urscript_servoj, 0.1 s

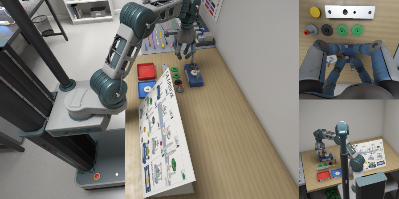R joints 10 -48 35 70 0 75 -8, 593 255 988, 0 0 -100, 70 71 0, 32, tips 0 -25 157, 25 0 158, 0 25 157, -25 0 157. Torso joints 580. Base. Camera 372 -467 1553, 1 61 -80, 99 -9 -5
servoj([0.1825, -0.8375, 0.6080, 1.2147, -0.0035, 1.3155, -0.1326])
rq_move(205)
set_thumb([0.000, -0.025, 0.157])
set_index([0.025, 0.000, 0.158])
set_middle([0.000, 0.025, 0.157])
set_ring([-0.025, 0.000, 0.157])
set_torso([0.580])
set_base([0.000, 0.000, 0.0000])

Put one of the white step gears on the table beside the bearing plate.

servoj([0.1961, -0.7595, 0.6502, 1.1137, 0.0061, 1.3790, -0.2315])
set_thumb([0.000, -0.025, 0.158])
set_ring([-0.026, 0.000, 0.158])
set_base([0.000, 0.000, -0.0001])
